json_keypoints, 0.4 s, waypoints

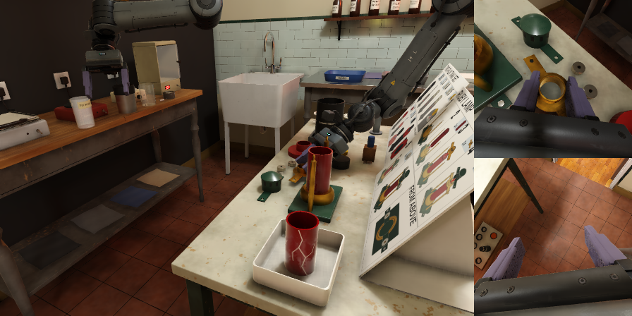R 455 -475 251, 44 37 -82, 64 -77 0, 94. L 275 74 36, 51 -61 -60, -77 -64 0, 41. Base. Camera 1062 279 415, -80 -44 -40, -46 89 -4
{"right": {"points": [402.1, -518.6, 349.1, 418.2, -431.0, 250.6, 491.1, -518.6, 250.6]}, "left": {"points": [212.9, 147.9, 108.3, 251.3, 54.9, 36.0, 297.9, 94.1, 36.0]}, "base": [0.0, 0.0, 0.000]}

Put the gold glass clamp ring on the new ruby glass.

{"right": {"points": [402.3, -518.3, 349.1, 418.4, -430.7, 250.5, 491.3, -518.3, 250.5]}, "left": {"points": [237.8, 158.7, 257.2, 288.9, 73.3, 185.4, 324.7, 110.0, 185.5]}, "base": [0.1, 0.1, 0.000]}
